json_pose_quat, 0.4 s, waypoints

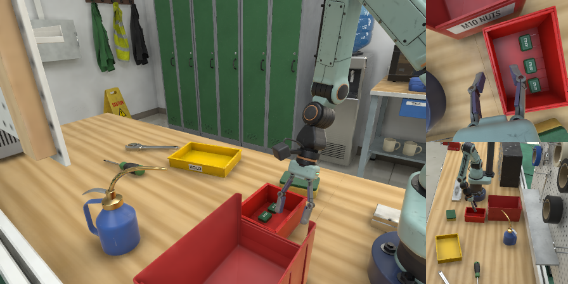R 230 7 57, 3 40 -91, 100 -5 1, 44. Camera 70 444 402, 59 -71 -38, -78 -62 -5
{"arm": {"position": [0.230, 0.007, 0.057], "rotation": [0.139, -0.710, -0.673, -0.153], "gripper": 0.044}}

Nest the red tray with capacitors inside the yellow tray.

{"arm": {"position": [0.263, 0.018, 0.091], "rotation": [0.142, -0.711, -0.672, -0.150]}}
